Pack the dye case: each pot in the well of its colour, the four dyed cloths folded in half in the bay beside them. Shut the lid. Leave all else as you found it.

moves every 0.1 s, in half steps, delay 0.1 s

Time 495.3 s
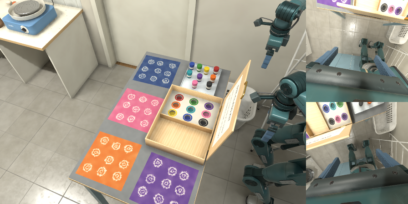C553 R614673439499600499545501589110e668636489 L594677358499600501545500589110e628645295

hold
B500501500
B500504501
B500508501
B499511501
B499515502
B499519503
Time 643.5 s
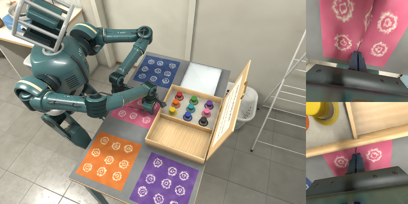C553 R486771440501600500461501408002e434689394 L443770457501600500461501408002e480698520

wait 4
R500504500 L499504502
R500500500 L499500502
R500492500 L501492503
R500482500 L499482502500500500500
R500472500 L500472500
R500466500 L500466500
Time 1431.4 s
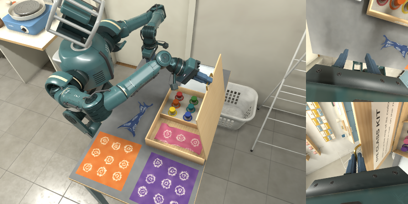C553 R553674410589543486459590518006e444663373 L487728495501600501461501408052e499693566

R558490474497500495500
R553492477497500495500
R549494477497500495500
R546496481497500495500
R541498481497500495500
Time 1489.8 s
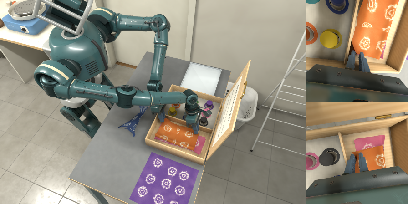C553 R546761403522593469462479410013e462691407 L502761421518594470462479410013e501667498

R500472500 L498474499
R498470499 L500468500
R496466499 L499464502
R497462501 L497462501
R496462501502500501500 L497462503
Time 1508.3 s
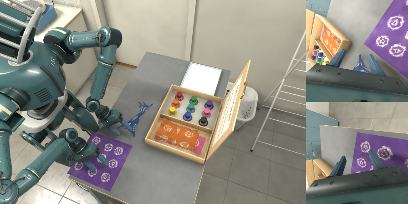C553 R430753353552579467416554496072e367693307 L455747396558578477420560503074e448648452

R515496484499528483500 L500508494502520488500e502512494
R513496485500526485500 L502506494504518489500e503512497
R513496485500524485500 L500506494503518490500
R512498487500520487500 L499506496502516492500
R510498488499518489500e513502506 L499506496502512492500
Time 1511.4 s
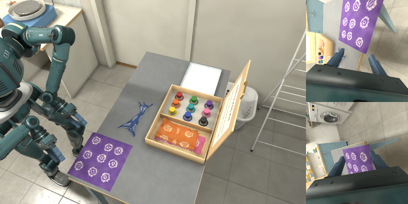C553 R381752362552567447435571526075e320697326 L398750409562569464435572526075e393654467

hold
hold
hold
R500504500 L500504500
R502506501e506492500 L501508498
R503514499e513490506 L503514499
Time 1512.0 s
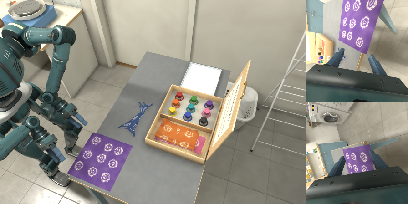C553 R381752362552567447435571526075e320697326 L398750409562569464435572526075e393655467

R505520497e510494503 L504520499
R505526497e505504504 L505528497
R505530497498500499500e505512506 L506534495499500497500e511542499
R505534497 L508536496e517554507
R507536498 L507536498e513546506
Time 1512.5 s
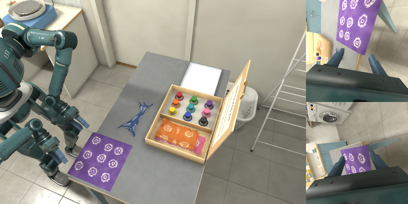C553 R382758361552566446435572526075e322697327 L400756408563569464436572525075e395661466

R507536498500498500500 L508536496
R508536496498498499500e510506507 L508538494499498497500
R513534493e518500510 L513536493e505544504
R519528493e518498510 L517532493500500500500e511546518
R521524492e512500508 L523526493e508534515
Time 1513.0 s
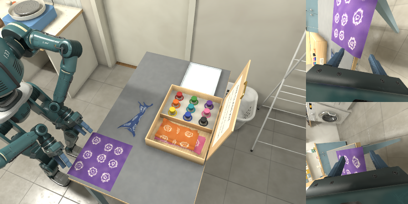C553 R385767360553565446436572525075e325699330 L402766406564568464437573524075e396673466

R524520491 L526522491
R524514489 L526516489
R524508491 L524510489
R519504493 L519504491e501508503
R514504494 L514502494e505510512
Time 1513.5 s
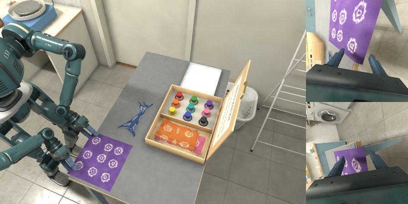C553 R391772358553566446435572525075e327700332 L409771404564568464436573524075e397679467

R510502495 L511500497e505514512
R509500499 L507502498e505512512
Le503510509
R500500500 L502500501
hold
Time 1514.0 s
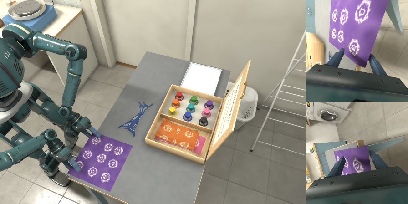C553 R394773357553566446435572525075e328700332 L412772403564568463436573524075e398682470

hold
hold
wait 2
L503500499
hold
L500500500
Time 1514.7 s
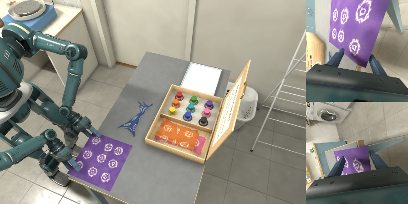C553 R394773357553566446435572525075e328700332 L412772403564568464436573524075e399682471

hold
hold
R501494498 L500494500
R503488499 L503488499
R503482499 L503480499
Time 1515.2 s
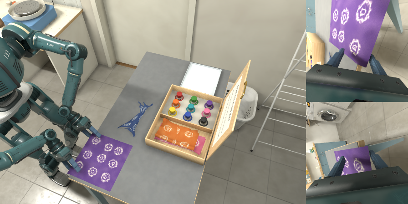C553 R394772357553566446435572525075e328700332 L412771403564568463436573524075e399681471

R502476501 L503474499
R503474499 L505470497
R503476499500500500491 L503474499500500500491
R502482501 L501480498
R498488499500500500481 L498488499500500500483
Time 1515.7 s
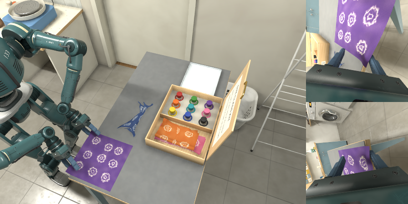C553 R394766357553566446435572525069e327697331 L413764402564568463436573524067e399676472

R497494501 L497496503
R493502502500500500485 L494502505500500500485
R490510505 L492506504
R491510503500500500484 L491510503500500500484
R492510504 L491510503
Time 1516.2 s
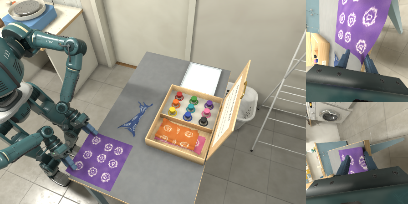C553 R393766357553566446436572525038e327696330 L411764403564568463436573524038e399675472

R492510504500500500485 L491510503500500500486
R491510503 L491510503
R491508503500500500488 L491510503500500500488
R491508501 L491508503
R493510502500500500490 L493508502500500500489
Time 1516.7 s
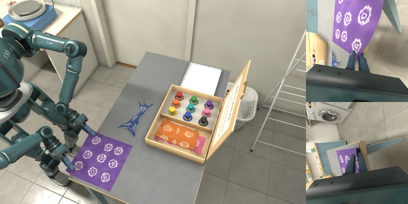C553 R390768358553565446436572524009e327698330 L409767404564568463436573524009e399677471

R493508502 L493508502
R495506503 L495506503
hold
hold
R500500500
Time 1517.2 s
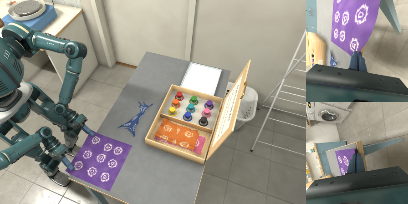C553 R389770359553565446436572524002e326699331 L407768404564568463436573524002e399679471

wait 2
R500498500 L500498500
R500494500499500502500 L501494498
R503486499501500503500 L501486498501500503500
R504480499501500503500 L503480499
R504474499501500503500 L504474499501500503500
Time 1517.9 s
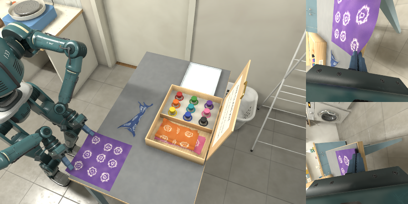C553 R389768358552566446435572525002e326698330 L408767404563568464436573524002e399677471

R505468497501500504500 L505468497501500504500
R508460496501500504500 L507460498501500504500
R508456496503500505500 L508454496503500505500
R508452496503502505500e502466494 L508452496503500505500
R508452496503502505500 L508452496503500505500
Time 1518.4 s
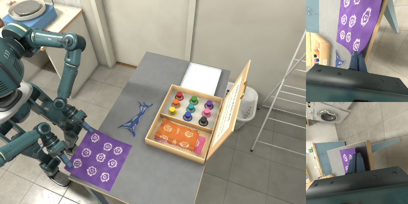C553 R391759358550569447432569526002e326693328 L409757404561571464433570525002e399668474

R509450499503500505500 L509450497502500507500
R509452497502500507500 L509452497502500507500
R509450497502500507500 L508450496502500507500
R509450497502500507500 L508450496502500507500
R508452496502498507500 L507450498502498507500
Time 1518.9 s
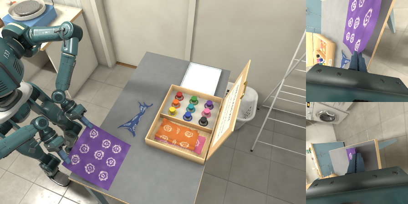C553 R393745357546573449429565527002e326684327 L411744403556575466429565527002e398657478

R510452495503498509500 L507450498504496508500
R514452494503494509500 L503452499504494508500
R517450493503490509500 L501452498501490509500
R521450492502486507500 L498452499501486509500
R523452493501482509500 L496450501501482509500
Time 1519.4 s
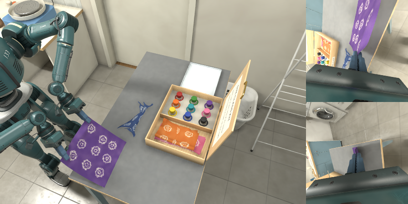C553 R396732356542577453422558525002e324676326 L412731403552580470423559525002e395647481

R528450492503478509500 L489450501503478511500
R530450492503474511500 L485452502500476513500
R533452494501472511500 L485452502501472511500
R537452495501470511500 L485452502501470511500
R540452498501468511500 L485452502498468512500
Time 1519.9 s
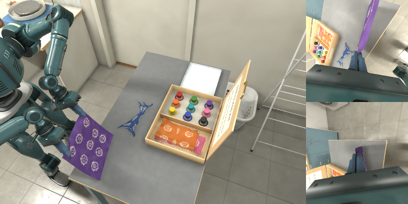C553 R404719354544582463414550509002e323670325 L409717403549585482414551508002e392640481

R542454505501468511500 L485456502498468512500
R543456509498468512500 L485458502498470512500
R543458509496466511500 L487460502496470513500
R542462513496466511500 L489462503494468513500
R543464516496468513500 L491464501494468513500
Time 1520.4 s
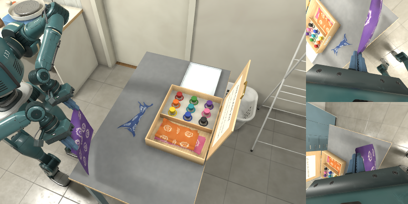C553 R415706355544587476410540482002e327664329 L404705404542590493410540482002e389636480

R545468518496468513500 L491470501495468511500
R544470520494468513500 L492472500495468511500
R541472523493468510500 L492474498492468512500
R540474525492468512500 L492474498492468512500
R540478527492468512500 L492476498490468512500
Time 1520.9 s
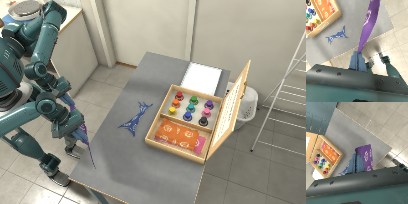C553 R427697361539591485416528453002e337660339 L402697404533594498416528453002e387634479

R539480529490468512500 L492480493490468512500
R535482528491468510500 L494484494490470512500e494492498
R533482527491466510500 L492486491489470509500
R531484528489466509500 L493486489487468507500
R530486530489468507500 L493488487490468505500
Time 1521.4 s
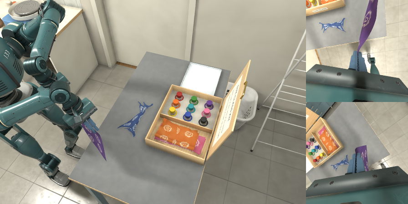C553 R437692368533594488432515428002e348657354 L399692402524597497432515428002e386632479

R527488529490470505500 L496488486490470505500
R521490525492474504500 L496490486490472505500
R518492524492476504500 L497492489492476504500
R516492522493480502500 L499492491493480502500
R512494516493484502500 L500494492494486500500
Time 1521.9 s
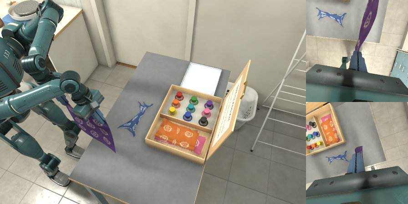C553 R443689376531594488453505412002e354656368 L398689399520598494453504412002e385632477

R508496513495488503500 L500496494496488501500
R506498508497492501500 L499498496497492501500
R503498503 L499498497497494501500
R501498503500498500500
L500500500500500500500
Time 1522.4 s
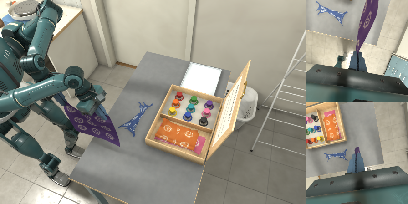C553 R445688379531594488462501407002e356656375 L398688397520598492463500407002e385631477

hold
hold
hold
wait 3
B502501500
B506504500
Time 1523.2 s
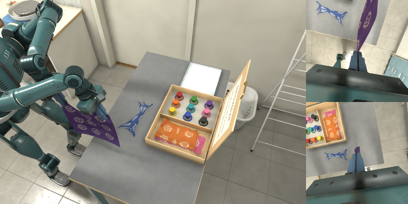C553 R445688379531594488462501407002e356656375 L398688397520598492463501407002e385631477

B513509500
B520514499
B526518499
B532522499
B538526499
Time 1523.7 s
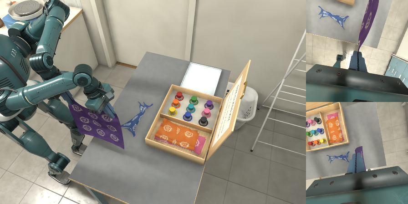C553 R454687381531594488462501407002e366656377 L407688399520598492462501407002e394631479

B543529498
B547532498
B550534498
B551536499
B553537498
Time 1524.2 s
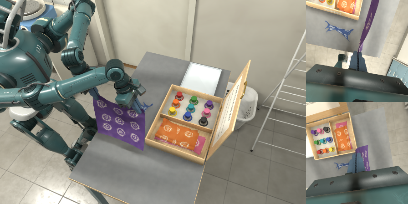C553 R482688386531594488462501408002e393656383 L435688405520598492462501408002e422631484

B553537498
B553537498
B552536499
R500500500 B550534498
B546532498
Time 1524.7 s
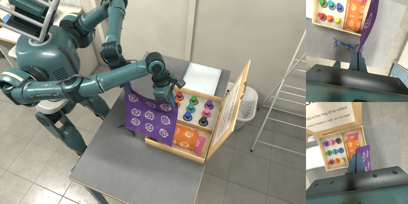C553 R516688393531594488461501408002e427656390 L469688412520598492461501408002e457631492

B542529499
B538526499
B532522499
B526517499
B519513499
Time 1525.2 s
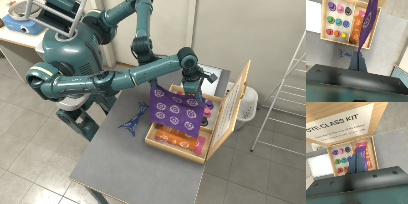C553 R542688398531594488461501408002e453656395 L495688417520598492461500408002e483631497

B512509499
B505504500
hold
hold
hold
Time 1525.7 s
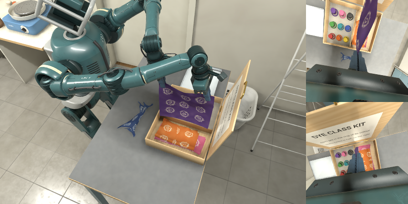C553 R549688399531594487460501408002e460656397 L502688418520598492461500408002e490631498

hold
hold
hold
hold
hold
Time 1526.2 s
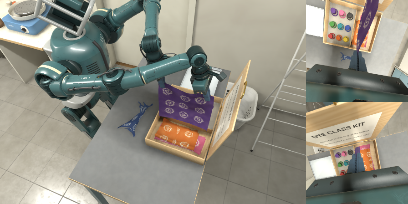C553 R549688399531594488460501408002e460656397 L502688418520598492461501408002e490631498

hold
hold
hold
hold
hold
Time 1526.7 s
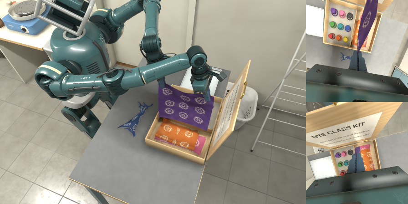C553 R549688399531594488460501408002e460656397 L502688418520598492461501408002e490631498

hold
R500502500 L500502500
R500506500 L500506500
R500510500 L501510503
R502516501 L501514503
R501522503 L503522503
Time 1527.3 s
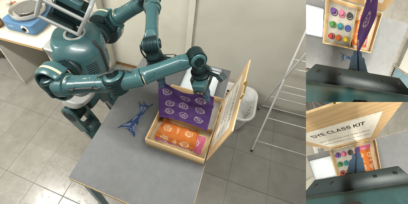C553 R549689399531594488460501408002e460656396 L502689418520598492461500408002e491632498

R501526503 L503526503
R503530503500498500500 L503532505
R503536503 L503538505500498500500
R503542503 L503542503
R502542501 L502542501
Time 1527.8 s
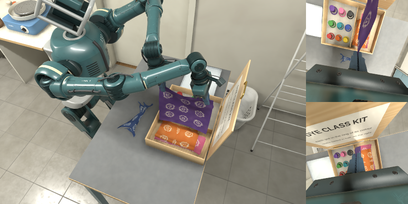C553 R549696400531594488461501408002e460660393 L503696419520598492461501408002e493634498

R497540491500498500500 L498540493
R491536481 L493536483
R487534473 L489532476
R486530471 L489530469e492510466
R486528471 L487528469
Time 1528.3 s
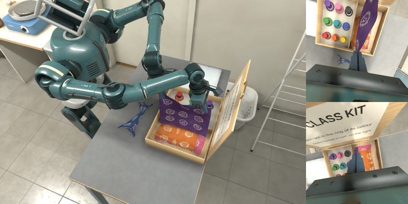C553 R548707396531594488462501408002e459665386 L502707416520598492461501408002e494639494

R486530471 L484530470
R488530471 L487530469
R490530472 L489530469
R488532471 L488532471
R488532471 L488530471
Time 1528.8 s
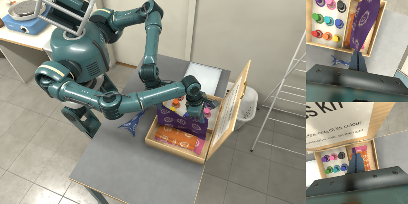C553 R545715388531594488462501408002e455669378 L499715408520598492461501408002e492643485

R487530473 L488530471
R487530473 L488530471
R487532473 L486532471
R488532471 L486530471
R489530474 L488530471
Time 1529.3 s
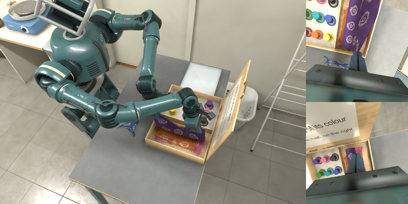C553 R542723381531594488462501408002e451673371 L495723400520598492462501408002e490649476

R491526476 L489528474
R490522478 L490524478
R491520482 L493518481
R494516486 L494516486
R497512489 L495512488
